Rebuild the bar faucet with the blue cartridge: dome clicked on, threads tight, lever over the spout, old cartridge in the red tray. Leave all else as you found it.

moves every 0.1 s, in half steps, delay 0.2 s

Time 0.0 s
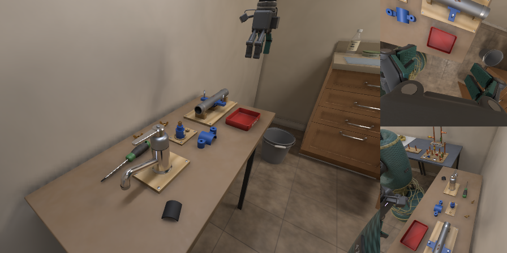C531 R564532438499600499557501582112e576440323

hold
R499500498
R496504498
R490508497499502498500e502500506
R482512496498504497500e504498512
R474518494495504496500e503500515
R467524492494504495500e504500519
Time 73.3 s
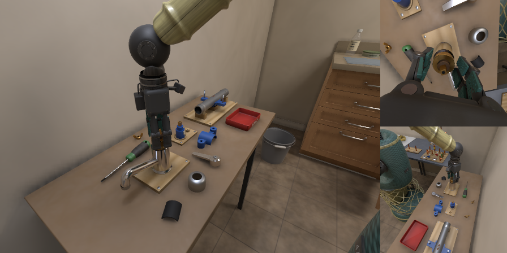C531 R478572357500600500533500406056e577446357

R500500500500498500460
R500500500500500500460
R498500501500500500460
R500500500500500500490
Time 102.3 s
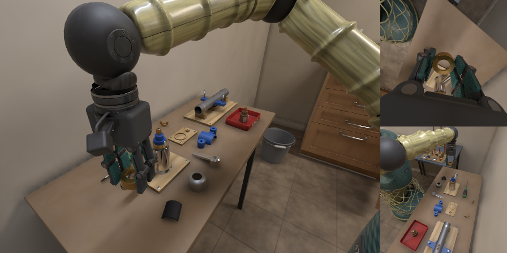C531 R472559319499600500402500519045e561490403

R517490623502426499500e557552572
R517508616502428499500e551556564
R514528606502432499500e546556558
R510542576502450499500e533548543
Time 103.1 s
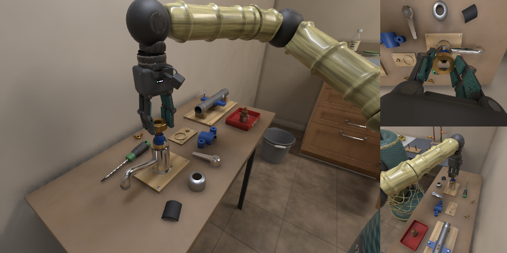C531 R478563357500600500421500438045e577509424

hold
R502500499
R502498499
hold
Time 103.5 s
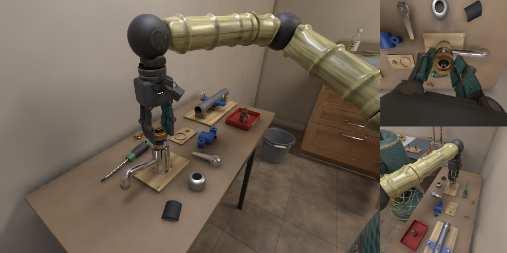C531 R478567357500600500421500438045e577510425

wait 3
R500500500
R497502500
R497506500
R499508498
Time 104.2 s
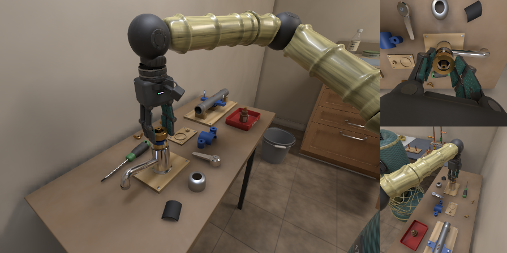C531 R478567357500600500421500439045e577510425

R500508500
R500508500
R500508500
R500510500
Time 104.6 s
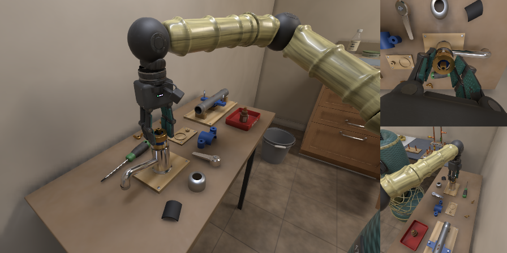C531 R478569357500600500421500439045e576511425

R500512500
R500510500
R500506500
hold
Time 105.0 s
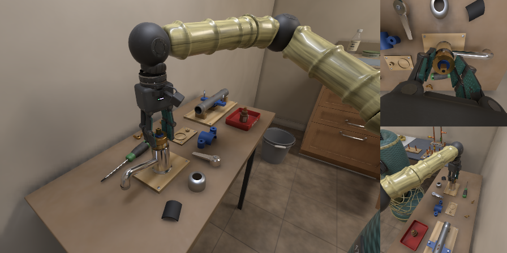C531 R478571357500600500421500439045e576512425

hold
R500500500498544501500e502494499
R500498500498588501500
R500498500498604501500e507470490
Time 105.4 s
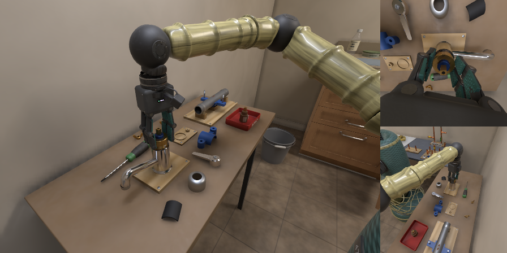C531 R478571357500600500414500449045e577511425

R500498500500606503500
R500498500500604503500e508468487
R500498500500604503500
R500498500500606503500e510464486
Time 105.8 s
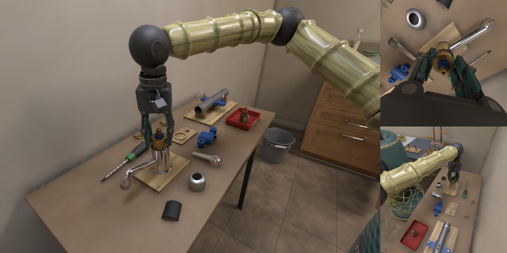C531 R478571357501600500403501526045e578504422

R500500500501606502500e507466485
R500500500501604502500
R500500500501604502500e508458480
R500500500501604502500e506462478
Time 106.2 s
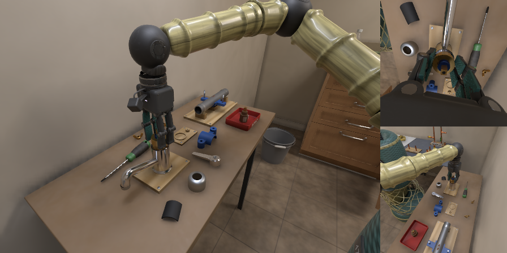C531 R478572357501600499451501587045e579496418

R500500500502604503500e507458475
R500500500502606503500
R500500500501608502500e506450467
R500500500501610502500e504454465
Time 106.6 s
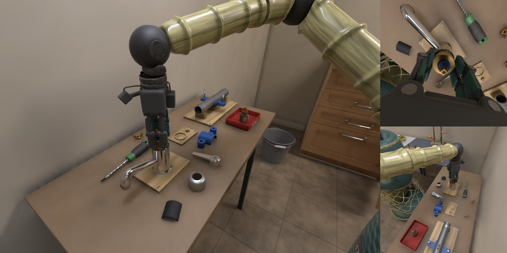C531 R478572357500600499519501598045e581486413

R500500500501610502500
R500500500501610502500e503448456
R500500500501610502500
R500500500501610502500e502448447
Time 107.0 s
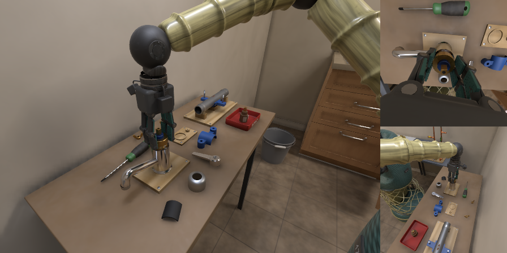C531 R478572357500600500586500552045e581476405

R500500500501610502500
R500500500501610502500e500446438
R500500500501610502500
R500500500501604502500e497450431
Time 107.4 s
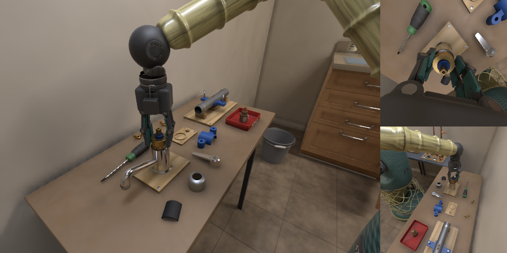C531 R478572357500600499596499471045e581465392

R500500500501590502500
R500500500501578502500
R500500500503558500500e494462433
R500500500503528500500
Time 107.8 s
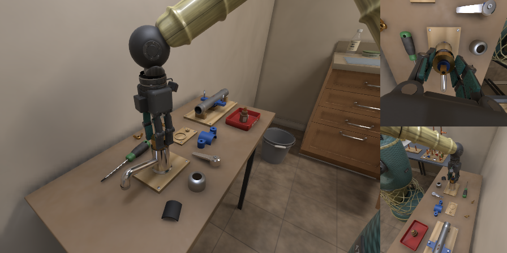C531 R478572357500600499551499414045e580455378

hold
hold
R500500500500500500500
hold
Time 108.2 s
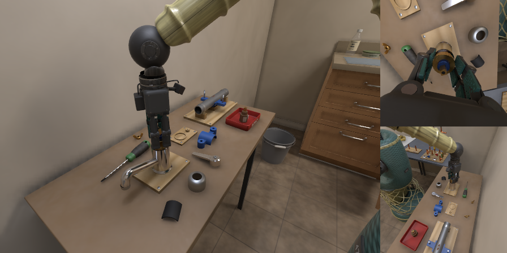C531 R477572357500600499533499406045e580453373

hold
hold
R500500500500500500511
hold
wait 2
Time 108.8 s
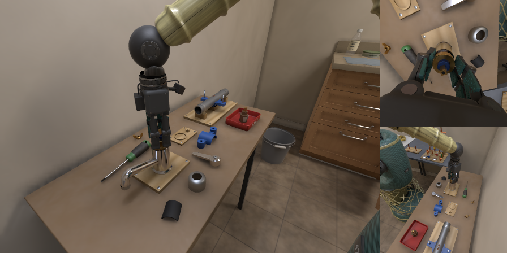C531 R477572357500600499532499405055e580453374

R500500500500496500500
R500500500503458500500
R500500500503412500500e507532561
R502500499500390500500e509550585
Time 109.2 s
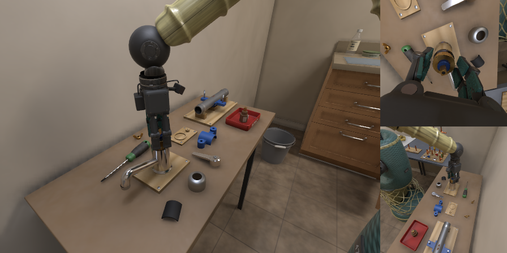C531 R477572357500600500545500411056e580454375

R501500502499386498500e508556583
R500500500500386497500e502556575
R499500498502384499500
R499500498500386500500e500556562
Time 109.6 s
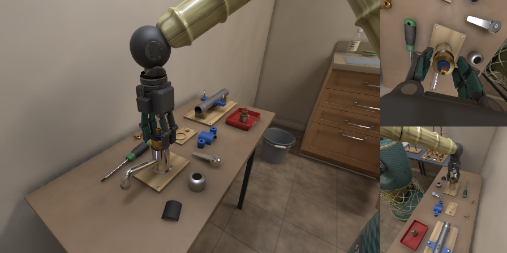C531 R478572357500600500597500475056e581465393

R500500500499388498500
R500500500500390497500e497554551
R500500497502390499500
R500500500500390500500e496552542
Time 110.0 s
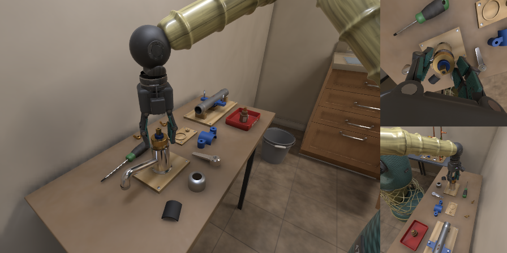C531 R478572357500600500587500549056e581477405

R500500500499390498500e495554541
R500502500500392497500e494550533
R499502498502394499500
R500500497500396500500e495544528
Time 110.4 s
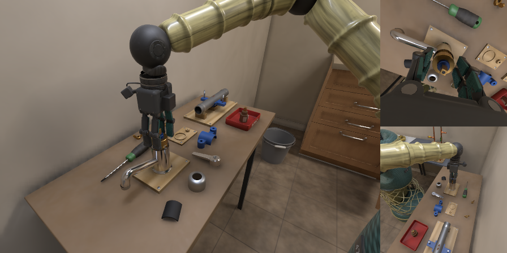C531 R478572357500600500522500598056e580488414

R502498499500394500500
R501502502502394499500e495542523
R500500500502396499500
R499500498499396498500e490540517
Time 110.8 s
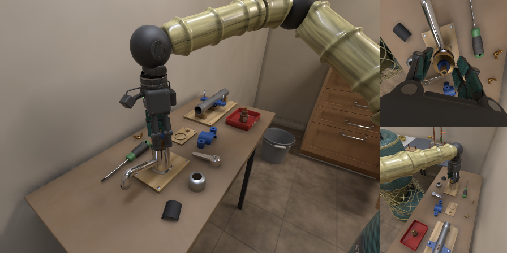C531 R478572357500600500436500577056e579497419

R499500498500396497500e490540517
R500502500502394499500
R500500500500394500500e496534515
R502498499500396500500e494540516
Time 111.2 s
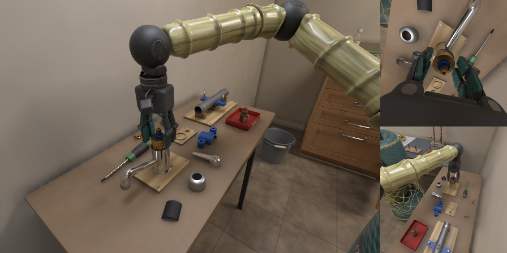C531 R478572357500600500402500518056e578505423

R500500500500420500500
R499500498500462500500
R499498498500490500500
hold
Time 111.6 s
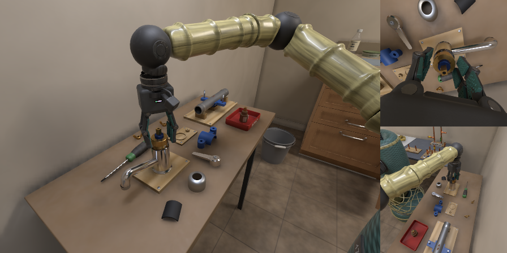C531 R478572357500600500411500454056e577510425

hold
R500500497500502500460
R500500497500500500460
R500500500500500500460
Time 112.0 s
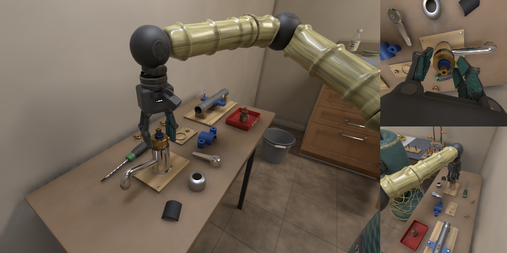C531 R478572357500600500412500453056e577510425

R500500500500500500460
R500500500500500500490
R500500500500500500490
R500500500500524500490
R500500500500568500500e505480494
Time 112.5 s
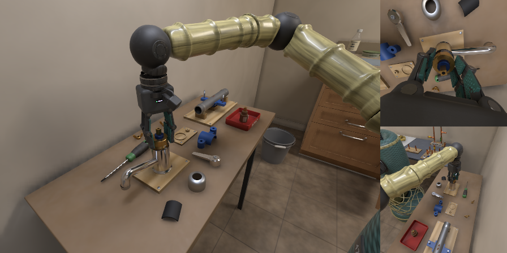C531 R478572357500600500412500453045e577510425

R500500500500596500500e505474489
R500500500500604500500
R500500500500606500500e504466485
R500500500501606502500
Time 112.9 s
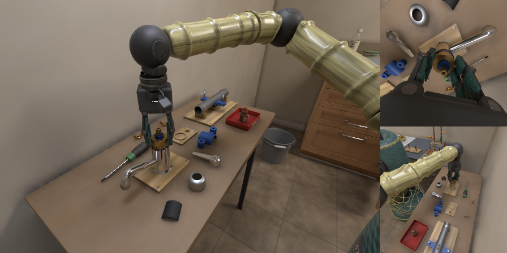C531 R478572357500600500400500504045e578504422

R500500500501606502500e506464484
R500500500501604502500
R500500500500604503500e508460480
R500502500501606502500e508462480
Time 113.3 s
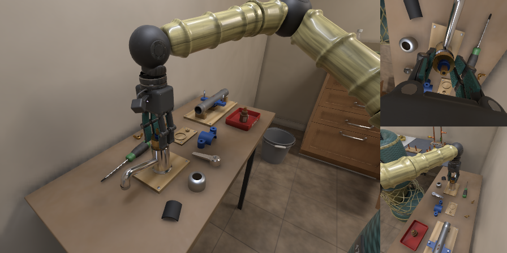C531 R478572357501600500434501575045e579496419

R500502500501606502500
R500502500501606502500e507456473
R500502500501606502500
R500502500501606502500e504454468
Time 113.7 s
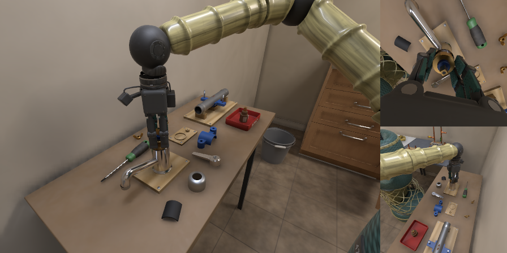C531 R478572357500600500508500600045e580487413

R500502500501608502500
R500502500501608502500e503452459
R500502500501610502500
R500502500501612502500e501448450
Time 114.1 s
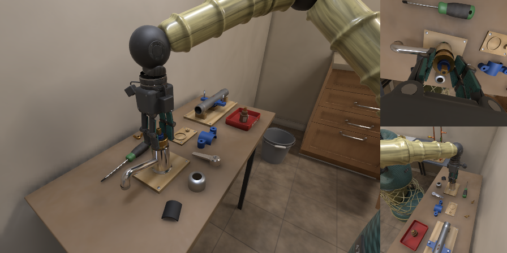C531 R478572357500600500584500554045e581477405

R500502500501612502500
R500502500500614503500e500446438
R500502500501616502500e499446434
R500502500501614502500
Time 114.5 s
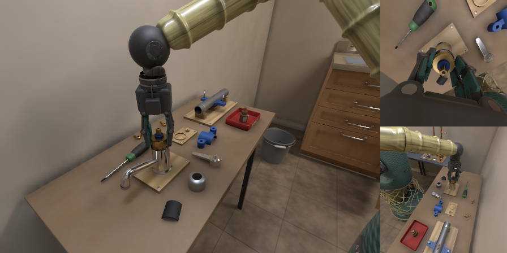C531 R478572357501600499596499471045e581465393

R500502500501608502500e496448422
R500502500503600500500
R500500503503566500500
R498500501503526500500
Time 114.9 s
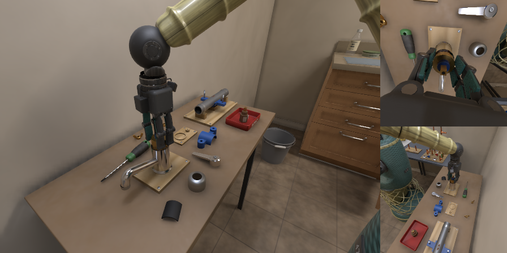C531 R478572357500600499544499410045e580455377

hold
hold
R500500500500500500500
hold
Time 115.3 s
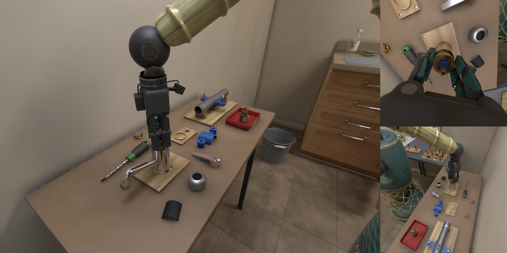C531 R478572357500600499533499406045e580453374

hold
hold
R500500500500498500511
hold
hold
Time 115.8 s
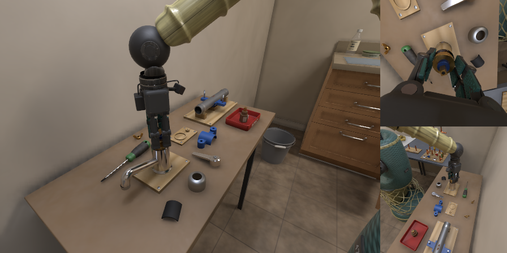C531 R478572357500600499533499406051e580453374

hold
R499500498501488502500
R500500500503446500500e504518536
R500500500502404499500
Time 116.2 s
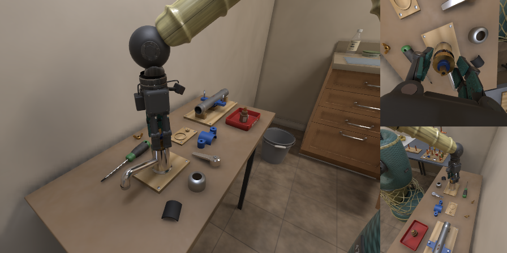C531 R477572357500600499536499407056e580453374

R501502502500388500500e507550581
R500502500500386500500e508558583
R500500500502384499500e504558574
R500500500500384497500
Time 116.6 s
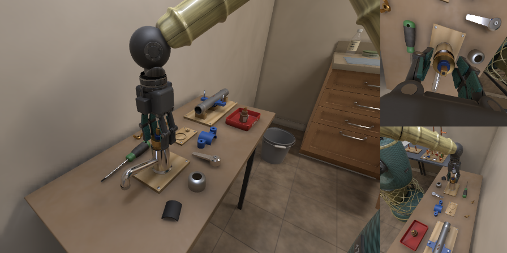C531 R478572357500600500592500461056e581463390

R499500498499388498500e499556560
R500500497499390498500e499558557
R500500500502390499500e496554550
R500500500502390499500
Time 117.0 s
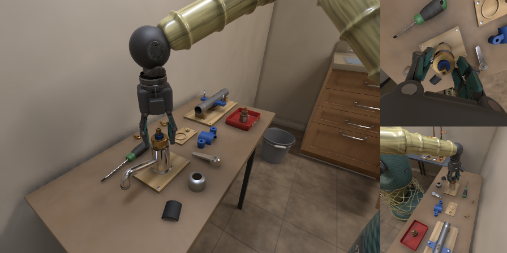C531 R478572357500600500589500545056e581475404

R500500497499390498500e496548540
R500500497499390498500e495552538
R500502500500392500500e494550533
R500500500502394499500
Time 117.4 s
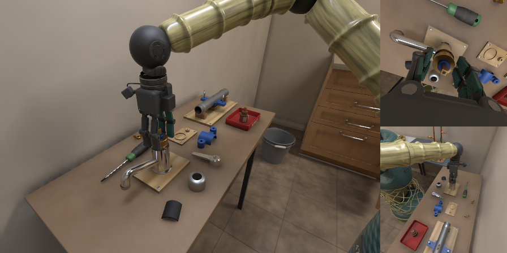C531 R478572357500600500526500597056e580486413

R500500500502394499500e493542525
R499500498500396500500
R500502500500396500500e495542523
R502500499502396499500e492542520
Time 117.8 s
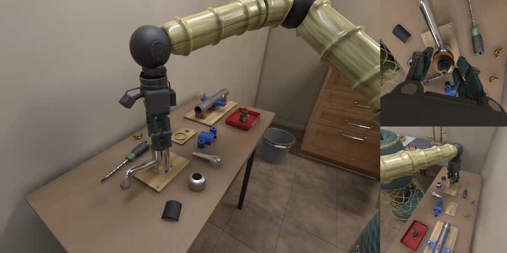C531 R478572357500600500448500585056e579495418

R499500498502394499500
R499500498500394497500e492538516
R502500499500396497500
R500502500500396500500e496536515
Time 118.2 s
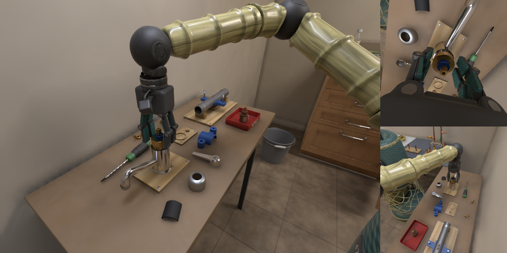C531 R478572357500600500402500522056e578504422

R500498500500398500500e495536513
R500500500500430500500
R499500498500474500500
R500500497500496500500
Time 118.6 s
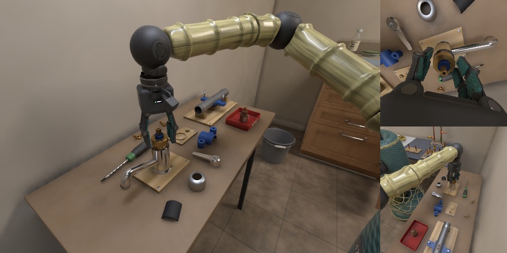C531 R478572357500600500412500453056e577510425

hold
R500500500500500500460
R500498500500500500460
R499498498500500500460
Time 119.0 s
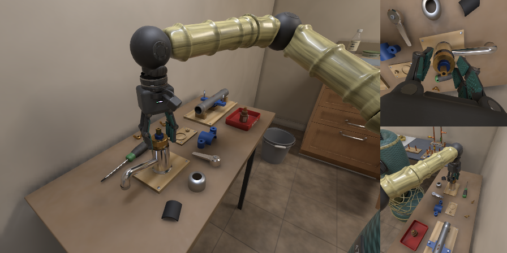C531 R478572357500600500412500452053e577510425

R500500500500500500490
R500500500500504500490
R500500500500538500490e500492497
R500500500500578500500
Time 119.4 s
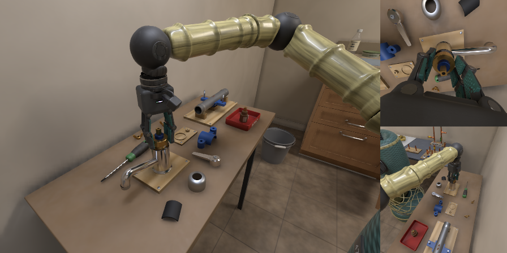C531 R478572357500600500411500453045e577510425

R500500500500600500500e505466487
R500500500500606500500e505468487
R500500500500606500500
R500500500501604502500e506464484
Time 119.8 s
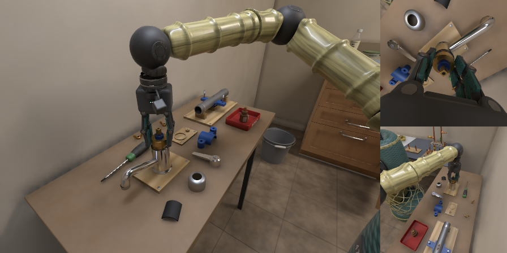C531 R478572357500600500402500520045e578504422

R500500500501604502500
R500500500501606502500e506462481
R500500500501606502500
R500500500501606502500e505458477
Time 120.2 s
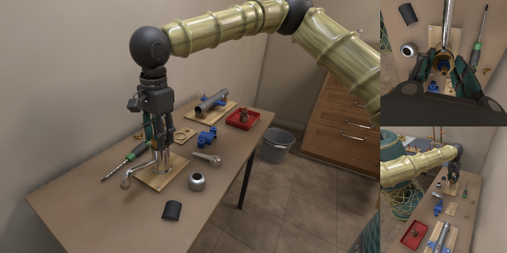C531 R478572357501600500455501589045e579496419

R500500500501606502500
R498500501501604502500e506456471
R498500501501604502500e505458469
R498500501501606502500e506454467
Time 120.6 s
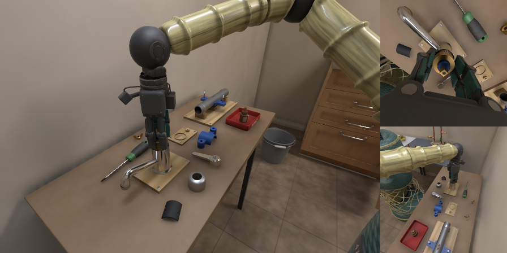C531 R478572357501600499524500597045e580487413

R498500501501610502500e505450462
R498500501501610502500
R498500501501610502500e503446453
R498500501501612502500e503448449
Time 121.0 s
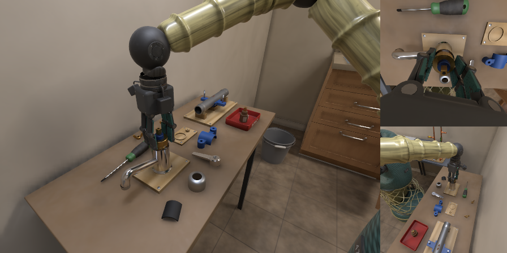C531 R478572357501600499587500549045e581476404

R498500501501614502500e501444440
R500500500503614500500e499442434
R500500500503616500500e498442428
R501500502503612500500
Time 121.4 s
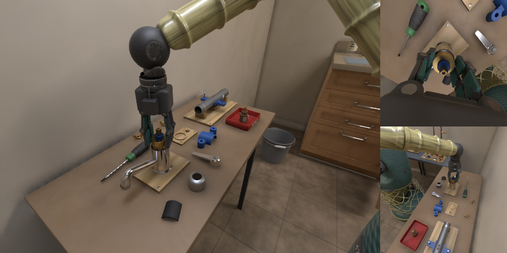C531 R478572357500600499594499465045e581465393

R501500502503604500500e495450420
R501500502503592500500
R501500502503556500500
Re496482466
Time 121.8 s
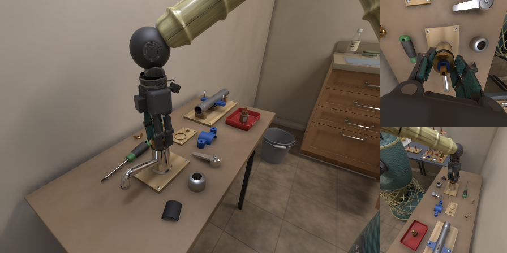C531 R477572357500600499541499409045e580455377

R501500502503502500500
hold
R501500502503500500511
hold
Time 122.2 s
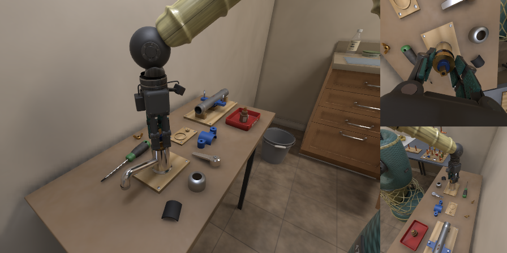C531 R477572357500600499533499406045e580453373

hold
hold
R499500498502490499500
R499500498502450499500e504520539
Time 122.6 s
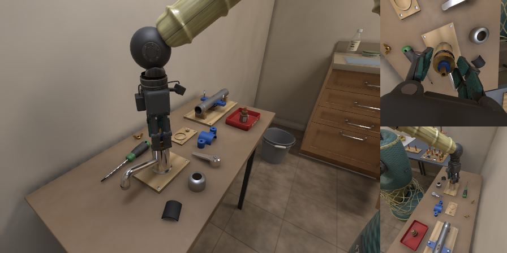C531 R478572357500600500533500405056e580452372

R500500500500406500500
R501500502499388498500e509550585
R500500500500386497500e505556583
R499500498502384499500e503558576
